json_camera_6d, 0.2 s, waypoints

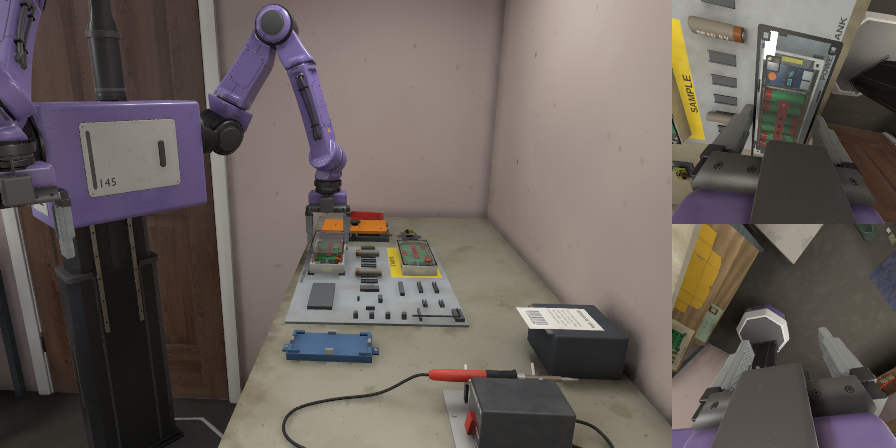R -417 44 624, 1 96 27, -70 20 -69, 94. L -20 36 1213, 0 96 26, -100 -1 5, 83. Base. Camera 439, -1 -96 -27
{"right": {"position": [-0.417, 0.044, 0.624], "rotation": [0.717, 0.185, -0.672, -0.697, 0.198, -0.689], "gripper": 0.094}, "left": {"position": [-0.020, 0.036, 1.213], "rotation": [-0.054, 0.264, -0.963, -0.999, -0.013, 0.052], "gripper": 0.083}, "base": [0.000, 0.000, 0.000]}

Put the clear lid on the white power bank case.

{"right": {"position": [-0.417, 0.045, 0.624], "rotation": [0.717, 0.185, -0.672, -0.697, 0.198, -0.689], "gripper": 0.094}, "left": {"position": [-0.018, 0.045, 1.235], "rotation": [-0.053, 0.273, -0.960, -0.999, -0.011, 0.052], "gripper": 0.080}, "base": [0.000, 0.000, 0.000]}
